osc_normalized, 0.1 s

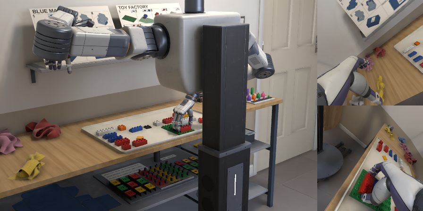R 368 -208 32, 3 0 -100, 0 100 0, 57, tips 16 9 124, 23 81 125, 6 81 125, -11 42 56, -22 42 51. L 378 381 397, 0 0 -100, -100 0 0, 96, tips 15 12 123, 21 -106 124, 4 -106 125, -13 -107 122, -28 -104 102. Base. Camera -1052 956 658, 78 -56 -27, -59 -81 -3

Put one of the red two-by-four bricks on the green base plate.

[0.001, -0.002, -0.015, 0.000, 0.000, 0.000, 0.12, 0.000, 0.000, 0.000, 0.000, 0.000, 0.000, 0.000, 0.000, 0.000, 0.000, 0.000, 0.000, 0.000, 0.000, 0.000, 0.000, 0.000, 0.000, 0.000, 0.000, 0.000, -1.00, 0.000, 0.000, 0.000, 0.000, 0.000, 0.000, 0.000, 0.000, 0.000, 0.000, 0.000, 0.000, 0.000, 0.000, 0.000, 0.000, 0.000, 0.000]
